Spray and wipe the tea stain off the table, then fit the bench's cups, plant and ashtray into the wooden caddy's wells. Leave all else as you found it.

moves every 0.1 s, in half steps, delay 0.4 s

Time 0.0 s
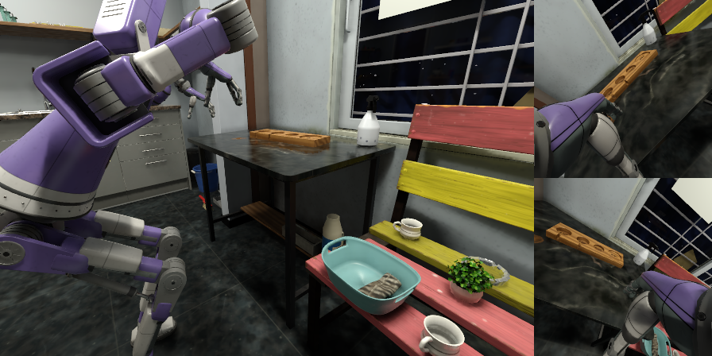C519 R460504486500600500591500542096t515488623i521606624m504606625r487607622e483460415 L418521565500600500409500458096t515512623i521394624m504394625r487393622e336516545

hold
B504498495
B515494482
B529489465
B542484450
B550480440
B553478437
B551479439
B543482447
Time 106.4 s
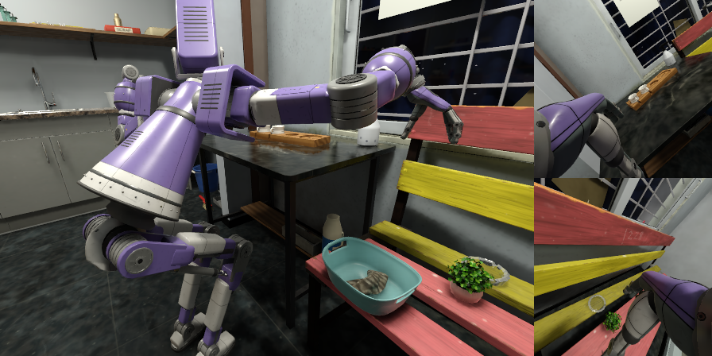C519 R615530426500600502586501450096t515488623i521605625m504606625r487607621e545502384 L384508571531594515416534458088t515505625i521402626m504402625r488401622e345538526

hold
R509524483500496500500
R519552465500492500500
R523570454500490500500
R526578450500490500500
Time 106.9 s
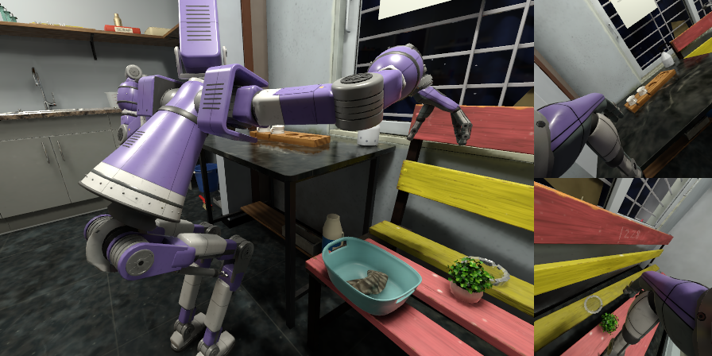C519 R616530423500600502586501449096t515488623i521605625m504606625r487607621e546502381 L387508571531594515416535459088t515505625i521402626m504402625r488401622e347538526

R526582448500488498500
R526584450500488498500
R526584452500488498500
R525584454498488500500
R526584452498488500500
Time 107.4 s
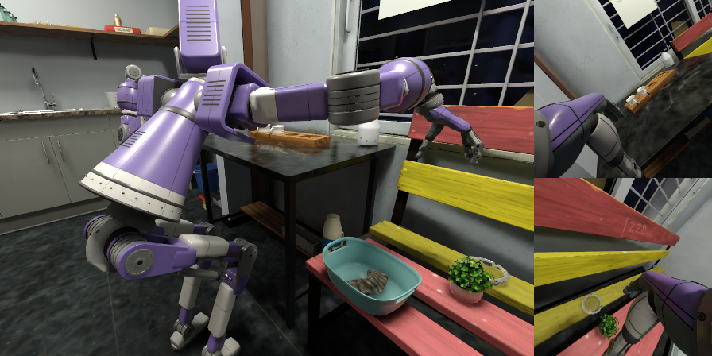C519 R621544414499600501589501455096t515488623i521605625m504606625r487607621e541500375 L387508571531594515416535459088t515505625i521402626m504402625r488401622e347538526

R525588454500488498500
R523588454500488498500
R523584456500490498500
R521574461500490498500
R516560469498492500500
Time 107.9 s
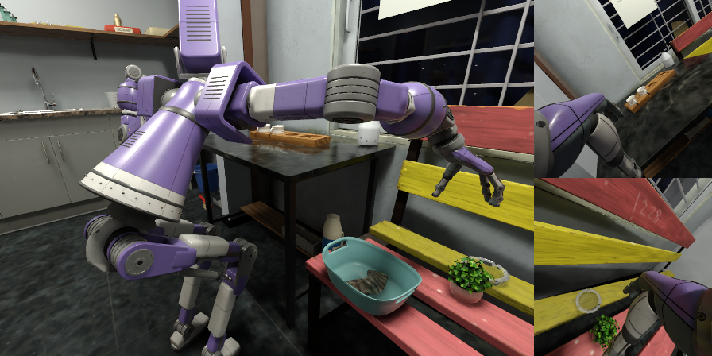C519 R628567400499600500594501466096t515488623i521605625m504606625r487607621e540500375 L387508571531594515416535459088t515505625i521402626m504402625r488401622e347538526

R509532485498496500500
R502510496
hold
hold
hold
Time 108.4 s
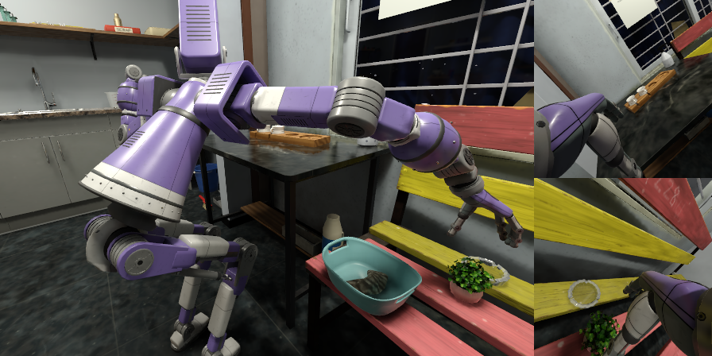C519 R634588389500600500597500475096t515488623i521605625m504606625r487607621e545507380 L387508571531594515416535459088t515505625i521402626m504402625r488401622e347538526

Rt500499500i500503499
Rt500493497i500509496m500505498r500502499
Rt500485492i500517490m500513493r500509495
Rt502480487i500520486m500518488r500517490
Rt504482486i500519485m500517486r500518487
Rt500490490m500512490r500511491
Rt499496495r500507493
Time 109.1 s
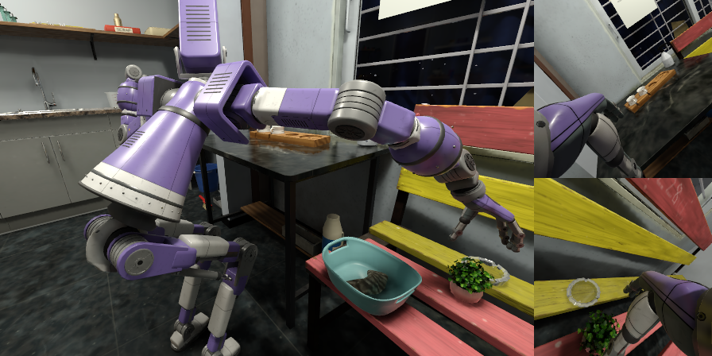C519 R635590389500600500597500476096t515486622i521607624m504607625r487607621e545507380 L387508571531594515416535459088t515505625i521402626m504402625r488401622e347538526

Rt498499498m500503498r500505496
Rr500504497
R500512498t499504505i500494505m500495504r500496504
R500536496
R500554498i500494505m500495504r500495504
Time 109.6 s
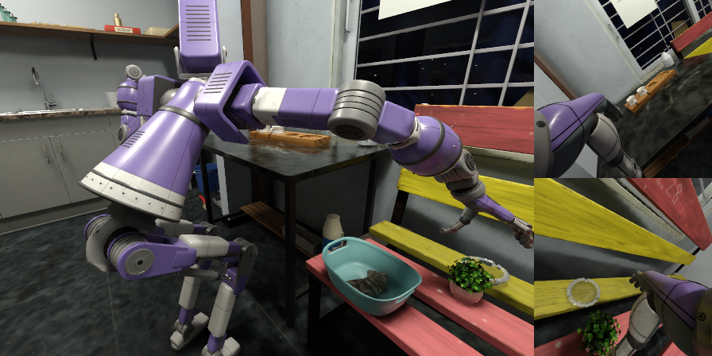C519 R635590389500600500597500476096t516464606i521630607m504629609r487627607e545507380 L387508571531594515416535459088t515505625i521402626m504402625r488401622e347538526

R500556500t500503502i500496503m500496503r500496503
R500554498t500503502
R500554498t500502501m500501500
R500554500t500503501i500497502m500499500
R500554500t500501501i499500500m500501500
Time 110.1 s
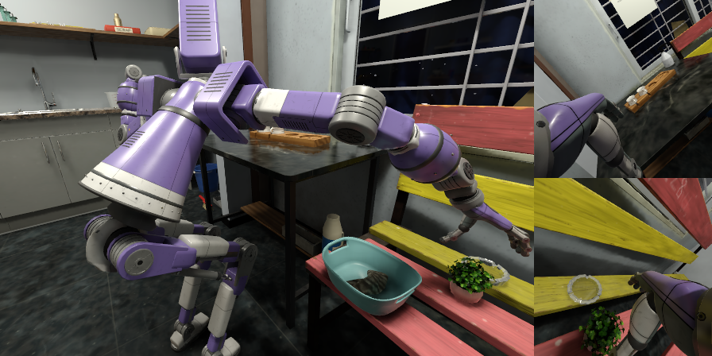C519 R635596388500600500597500476096t515468611i521624612m504625612r487625609e547511383 L387508571531594515416535459088t515505625i521402626m504402625r488401622e347538526

R500554500t500502501i500498501m500498501e510538533
R500552500t500505503i500496501m500497501
R502536500t500508505i500494503m500496502
R500518498t500507504m500497501
Rt500495497i500505498m500502500
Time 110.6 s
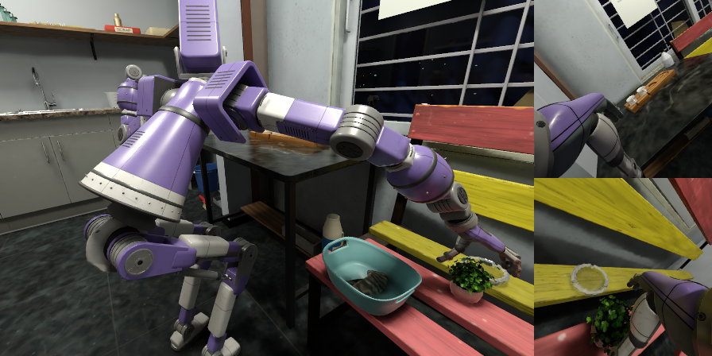C519 R635611388500600500597500476096t515472613i521620615m504623614r487623611e550520389 L387508571531594515416535459088t515505625i521402626m504402625r488401622e347538526

hold
Rt500499500i500499502m500497504r500495504
Rt500509505i500489507m500489507r500489508
Rt500509506i500487508m500487508r500488508
Rt500507504i500488507m500487506r500487506
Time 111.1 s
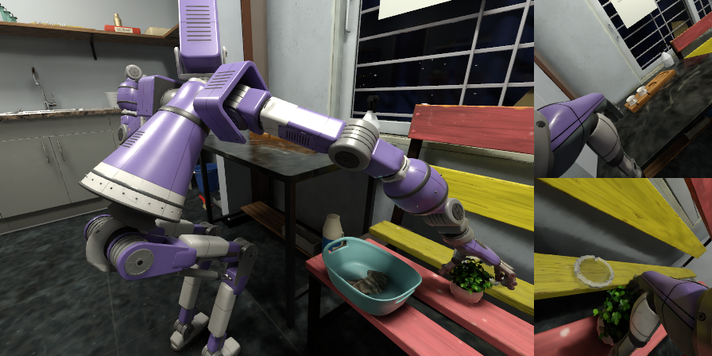C519 R635619388500600500597500476096t515478617i521617617m504620616r487623611e551527394 L387508571531594515416535459088t515505625i521402626m504402625r488401622e347538526

Rt500505503i500489504m500488503r500487503
Rt500505503i500489503m500489502r500488502
Rt500506503i500492501m500489501r500489501
Rt500510503i500490500m500487500r500488500
Rt500501500i500489500m500488500r500489500
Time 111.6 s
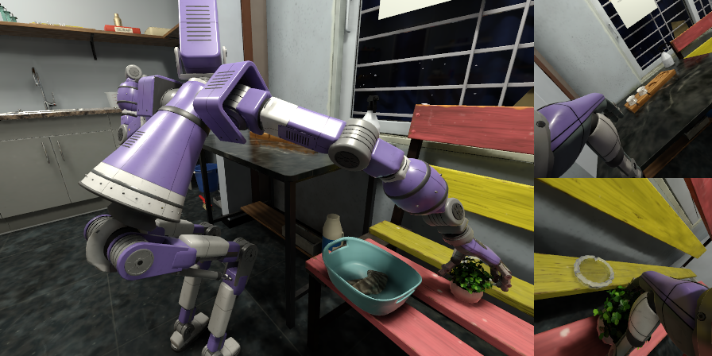C519 R635619388500600500597500475096t515482620i521608623m504609624r487610620e551527394 L387508571531594515416535459088t515505625i521402626m504402625r488401622e347538526

Ri500501500m500488500r500502500
Rm500488500
Rm500488500
Rt500507502i500494500m500502499r501500500
Rt500514504i500490501m500503500r500499500
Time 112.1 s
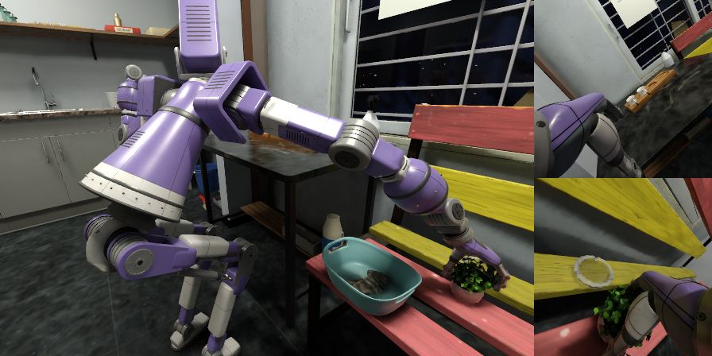C519 R635619388500600500597500476089t515487623i521592625m504589625r487594621e551527394 L387508571531594515416535459088t515505625i521402626m504402625r488401622e347538526

Rt500519504i500488500m500501499r500498500
Rt500514503i500492500m500496499
Rt500516504i500487500m500490499r500498500
hold
Rt499516504m500492500r500498500
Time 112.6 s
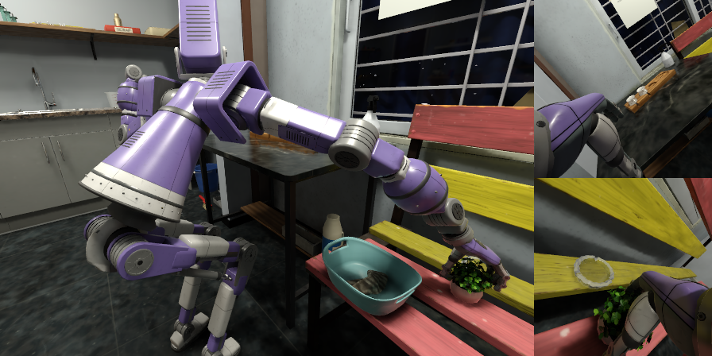C519 R635619388500600500597500475086t515487623i521592626m504585625r488597622e551527394 L387508571531594515416535459088t515505625i521402626m504402625r488401622e347538526

hold
Ri500490500m500495500r500498500
hold
R500500500
R500490500
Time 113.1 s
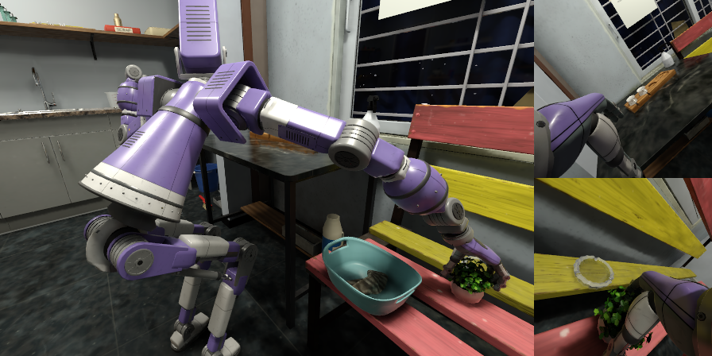C519 R635619388500600500597500475085t515486623i521590625m504583625r488595622e551527394 L387508571531594515416535459088t515505625i521402626m504402625r488401622e347538526

R500476500
R502452500
R498432504
R489416519500494500500
R479412539500490500500
R472416554502486500500
R467420564502484500500
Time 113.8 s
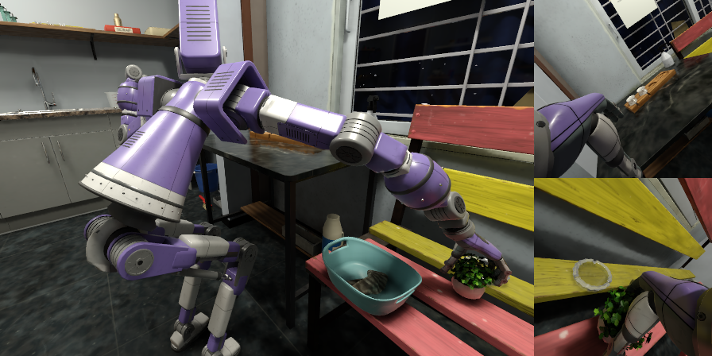C519 R635614388500600500597500476085t515486622i521590625m504583625r488594622e550522391 L387508571531594515416534459088t515505625i521402626m504402625r488401622e347538526

R465422568500482502500
R465422568500482502500
R465422568502482502500
R465424568502482502500t500517505e481486481
R467424568500482502500
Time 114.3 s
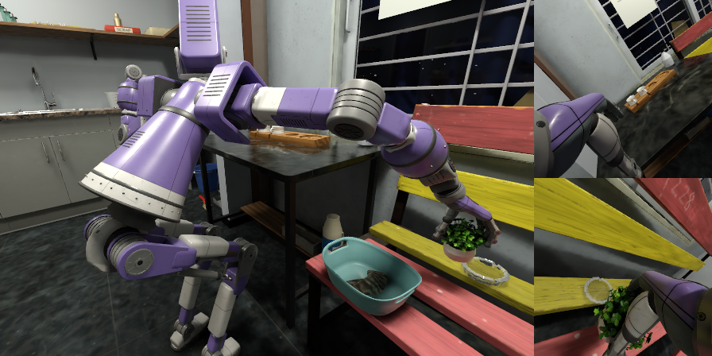C519 R629591399501600500599499485085t515486622i521590625m504583625r488594622e544506378 L387508571531594515416534459088t515505625i521402626m504402625r488401622e347538526

R467424568500482500500
R465426568500482502500
R465426566502484502500
R465424568502482500500
R467424566500482500500
